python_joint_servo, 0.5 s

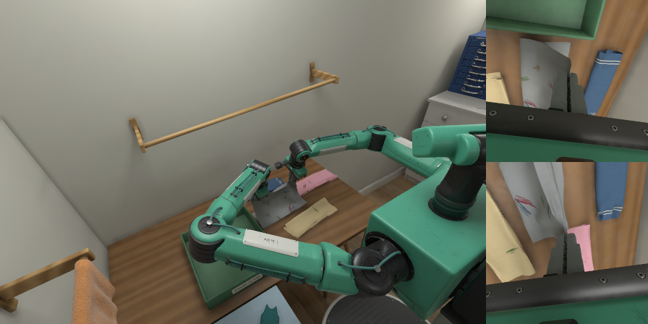R joints 88 9 -82 90 71 -94 -11, 613 68 941, 28 1 -96, 96 0 28, 2. L joints 114 52 -115 111 87 -70 -33, 606 272 942, 30 0 -95, 95 -1 30, 2. Torso joints 548. Base. Camera -104 595 1730, 74 -30 -60, -46 -88 -13
right.servo_j([1.534, 0.157, -1.436, 1.563, 1.246, -1.638, -0.196])
right.gripper.move(0.002)
left.servo_j([1.989, 0.913, -2.009, 1.933, 1.510, -1.218, -0.568])
left.gripper.move(0.002)
torso.move(0.548)
base.move(0.000, 0.000, 0.000)

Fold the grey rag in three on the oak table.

right.servo_j([1.506, 0.132, -1.439, 1.429, 1.246, -1.594, -0.297])
right.gripper.move(0.003)
left.servo_j([1.927, 0.852, -1.997, 1.801, 1.542, -1.199, -0.641])
left.gripper.move(0.003)
